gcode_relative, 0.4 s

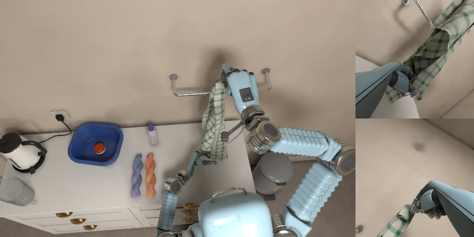R 486 -21 1573, 63 11 -77, 76 13 64, 0, tips 18 79 126, 18 95 126, 7 66 81, -9 64 58, -22 62 51. L 447 -34 1001, -18 -97 -15, -98 18 0, 22, tips 16 -70 129, 25 -108 128, 6 -108 128, -11 -109 123, -28 -112 106. Camera -44 156 2232, 52 -2 -86, -7 -100 -2

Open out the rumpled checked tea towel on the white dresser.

T2 G91 G1 X-0.9 Y-1.0 Z-0.3 A0.0 B0.0 C0.0 S22.4
